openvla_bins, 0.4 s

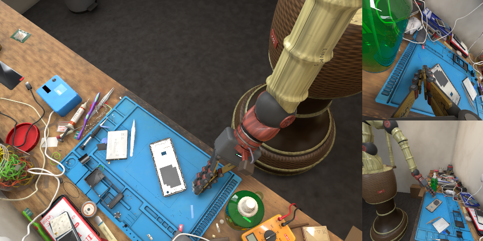R 53 169 676, -51 70 50, -86 -44 -27, 2. Camera 1475, -10 -43 -90

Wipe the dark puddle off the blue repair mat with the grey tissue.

125 119 133 128 128 128 10
